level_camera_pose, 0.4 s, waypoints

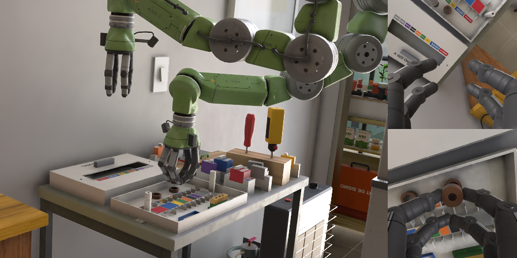R -8 425 1346, -2 100 3, 78 0 62, 18, tips 18 -17 146, 18 17 146, -18 2 140, -18 -7 143. L -171 186 1280, 0 100 0, 0 0 -100, 39, tips 18 27 146, 18 -28 147, -18 -28 147, -18 28 147. Base. Camera 1313, 2 21 98, 100 -8 0
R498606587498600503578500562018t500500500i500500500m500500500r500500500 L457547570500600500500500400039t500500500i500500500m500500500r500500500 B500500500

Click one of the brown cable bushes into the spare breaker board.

R498606587498600503578500562003t500526487i500465481m500481489r500525484 L458546570500600500500500400038t500499499i500500499m500500499r500500499
